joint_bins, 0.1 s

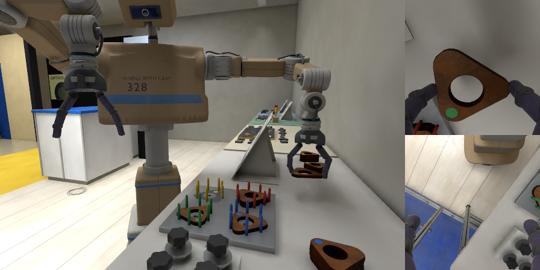R joints 115 19 -101 102 -83 22 82, 376 -163 267, 0 0 -100, 0 100 0, 126, tips 0 -74 146, 0 74 147. L joints 90 72 -106 96 -74 -2 -22, 324 500 96, 0 1 -100, 72 70 1, 87, tips 0 53 147, 0 -50 147. Torso joints 616. Base. Camera 984 -7 352, -96 21 -17, 21 98 0

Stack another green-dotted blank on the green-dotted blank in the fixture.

128 128 128 128 128 128 128 255 128 128 128 128 128 128 126 116 133 130 126 126 160 146 128 128 128 128 128 128 128 128 128 128
